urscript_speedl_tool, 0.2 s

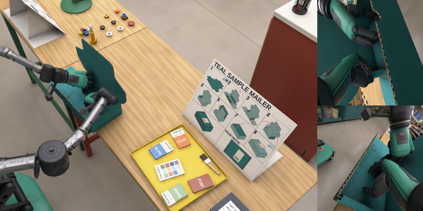R -288 1211 902, -1 100 -1, -68 -1 73, 46, tips 15 16 124, 21 76 126, 4 77 125, -12 78 121, -27 80 109. L -338 1178 1049, 13 75 65, -96 -6 26, 4, tips 8 -32 125, 19 -52 125, 5 -51 123, -13 -49 121, -26 -50 109. Base. Camera 2048, 0 79 61, 100 0 0

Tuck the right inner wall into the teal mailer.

speedl(in_tool([0.000, 0.001, 0.023, 0.00, 0.00, 0.00]), a=5) # right
rq_move(131) # right
set_thumb([0.000, 0.000, 0.000]) # right
set_index([0.001, 0.005, -0.001]) # right
set_middle([0.000, 0.000, 0.000]) # right
set_ring([0.000, 0.000, 0.000]) # right
set_little([0.000, 0.000, 0.000]) # right
speedl(in_tool([-0.008, 0.013, -0.123, 0.05, 0.06, -0.04]), a=5) # left
rq_move(204) # left
set_thumb([0.023, 0.034, 0.000]) # left
set_index([0.006, -0.052, 0.000]) # left
set_middle([0.000, -0.053, 0.004]) # left
set_ring([0.000, -0.058, 0.001]) # left
set_little([-0.005, -0.053, 0.000]) # left
set_base([0.000, 0.000, 0.00])
